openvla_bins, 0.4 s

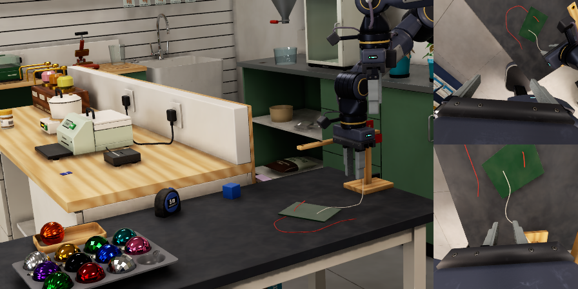R 351 71 1683, 7 97 23, -47 -17 86, 30. L 346 -90 1441, 7 97 23, 28 -24 93, 110. Camera 575, -7 -97 -23

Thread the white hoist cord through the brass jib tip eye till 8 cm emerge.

127 143 130 128 127 126 70 128 128 128 128 128 128 255
